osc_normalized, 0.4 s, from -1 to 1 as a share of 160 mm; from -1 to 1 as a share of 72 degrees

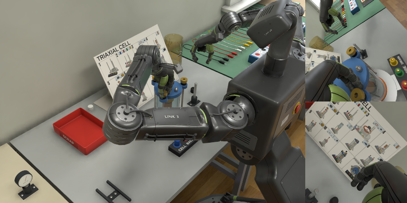R 407 -191 201, -2 0 -100, 95 30 -2, 38, tips 15 20 125, 23 73 125, 6 74 125, -10 40 66, -22 39 60. L 346 139 229, -2 6 -100, -22 97 6, 18, tips 16 -30 124, 24 -62 125, 5 -65 125, -10 -42 56, -22 -41 51. Base. Camera -288 909 965, 53 -59 -62, -74 -67 1

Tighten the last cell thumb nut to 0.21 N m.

[0.000, 0.000, 0.000, 0.000, 0.000, 0.000, 0.20, 0.000, 0.000, 0.000, 0.000, 0.000, 0.000, 0.000, 0.000, 0.000, 0.000, 0.000, 0.000, 0.000, 0.000, 0.000, 0.005, 0.007, -0.001, -0.017, 0.025, -0.610, 0.93, 0.000, 0.000, 0.000, 0.000, 0.000, 0.000, 0.000, 0.000, 0.000, 0.000, 0.000, 0.000, 0.000, 0.000, 0.000, 0.000, 0.000, 0.000]
